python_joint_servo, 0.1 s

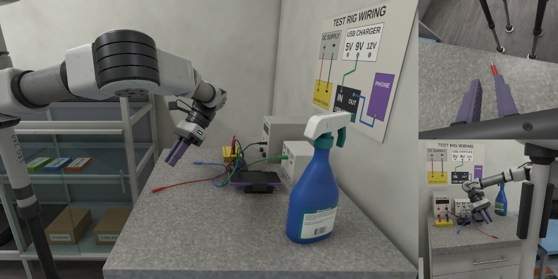R joints 17 105 -107 97 -52 107 -133, 589 156 87, -52 -43 -73, -51 85 -13, 20. Torso joints 663. Base. Camera 737 -463 373, -6 94 -34, 100 6 0
arm.servo_j([0.299, 1.832, -1.871, 1.692, -0.908, 1.868, -2.326])
arm.gripper.move(0.020)
torso.move(0.663)
base.move(0.000, 0.000, 0.000)

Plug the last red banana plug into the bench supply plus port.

arm.servo_j([0.276, 1.795, -1.935, 1.672, -0.897, 1.847, -2.496])
